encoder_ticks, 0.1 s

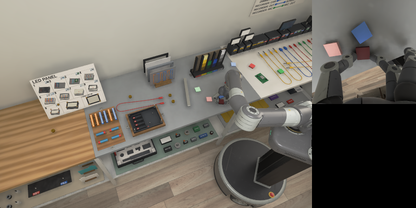R joints -42 74 -76 124 -73 -82 -69, 471 -137 27, 0 0 -100, -98 -22 0, 36, tips 0 -32 176, 30 114 165, 0 27 178, -30 110 169. Torso joints 793. Base. Camera 571 852 1334, 22 -50 -84, -92 -40 0
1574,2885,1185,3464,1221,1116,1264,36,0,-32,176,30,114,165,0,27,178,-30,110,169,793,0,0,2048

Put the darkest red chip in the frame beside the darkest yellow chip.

1576,2842,1159,3489,1224,1102,1243,21,0,-28,175,30,107,170,0,22,177,-30,114,166,793,0,0,2048
